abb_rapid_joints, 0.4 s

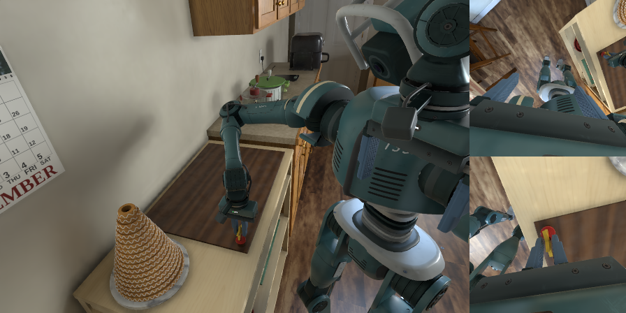R joints 69 61 -95 127 -112 78 24, 329 -227 70, -1 0 -100, 70 -72 0, 18. L joints 152 45 -99 120 -35 99 -104, 245 154 470, 0 0 -100, 0 -100 0, 110. Torso joints 496. Base. Camera 552 310 715, -33 -78 -53, -90 43 -7
T_ROB_R: MoveAbsJ [68.9,61.2,-94.8,126.5,-112.2,77.8,23.9], vmax, fine, tool0;
T_ROB_R: g_MoveTo 17.9;
T_ROB_L: MoveAbsJ [151.9,45.4,-99.1,120.2,-34.9,99.2,-104.0], vmax, fine, tool0;
T_ROB_L: g_MoveTo 110.0;
Set_torso [495.8];
Set_base [0.0,0.0,0.0];

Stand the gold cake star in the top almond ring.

T_ROB_R: MoveAbsJ [68.8,61.2,-94.8,126.5,-112.2,77.8,23.8], vmax, fine, tool0;
T_ROB_R: g_MoveTo 7.0;
